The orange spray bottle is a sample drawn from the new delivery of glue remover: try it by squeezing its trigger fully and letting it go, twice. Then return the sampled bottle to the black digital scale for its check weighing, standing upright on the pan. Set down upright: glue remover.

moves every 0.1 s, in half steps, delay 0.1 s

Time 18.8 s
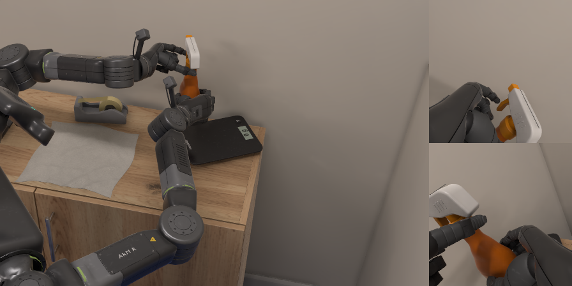C540 R497752602475536590596500527044t515518624i521577625m504577626r487577622l473572609e493749475 L492728605591536521523499403059t518505624i515406625m506457574r491460566l479461559e383732595

R504494496 L423476486t498497500l500500501e437492510
R524494497498500498500 L413466489t498496500
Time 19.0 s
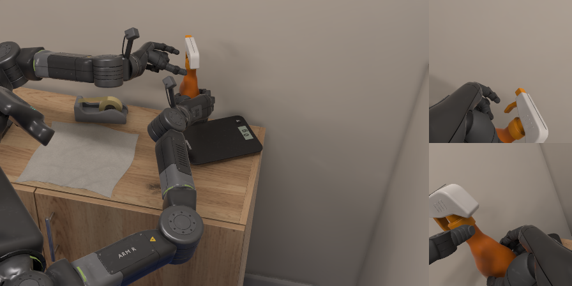C540 R497752602475536590596500526044t515518624i521577625m504577626r487577622l473572609e493749475 L484726604591536521523499403058t517504624i515406625m506457574r491460566l479461560e376731596

R545498495 L408458497t498497500
R561512494496500498500 L413458505
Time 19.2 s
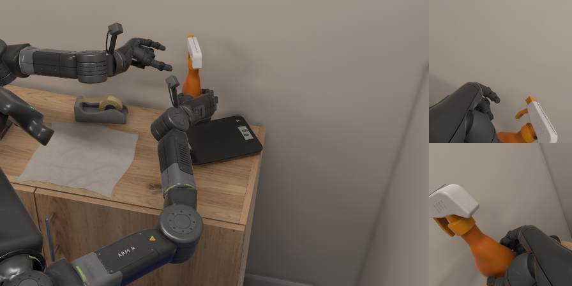C540 R501753602475537590596500527044t515518624i521577625m504577626r487577622l473572609e493748475 L474722604591536521523499403055t516502624i515406625m506457574r491460566l478461560e368731597

R565530495494500497500 L427462510
R555546496494500497500 L447470511
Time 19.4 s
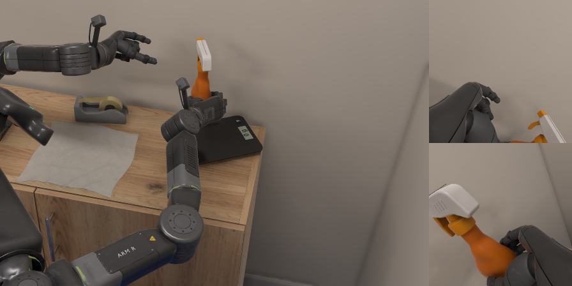C540 R507755602476538589596500527044t515518624i521577625m504577626r487577622l473572609e494748474 L467719604591536521523499403055t515501624i515406625m506457574r491460566l478461560e364731597

R539556496 L465478508
R521548496
